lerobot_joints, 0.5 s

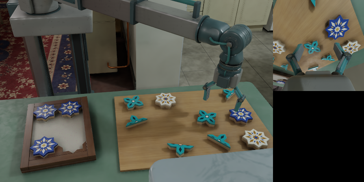R joints -45 89 226 211 0 -89 86, 687 630 67, 0 -1 -100, 66 75 -1, 91. Torso joints 545. Camera 1363 269 637, -80 10 -59, 13 99 0
{"j1.pos": -44.7, "j2.pos": 88.7, "j3.pos": 226.4, "j4.pos": 211.0, "j5.pos": -0.1, "j6.pos": -89.1, "j7.pos": 85.8, "grip.pos": 94, "t1.pos": 545.0}

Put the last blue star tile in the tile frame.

{"j1.pos": -47.1, "j2.pos": 88.1, "j3.pos": 255.1, "j4.pos": 240.1, "j5.pos": 0.2, "j6.pos": -88.1, "j7.pos": 88.8, "grip.pos": 94, "t1.pos": 545.0}
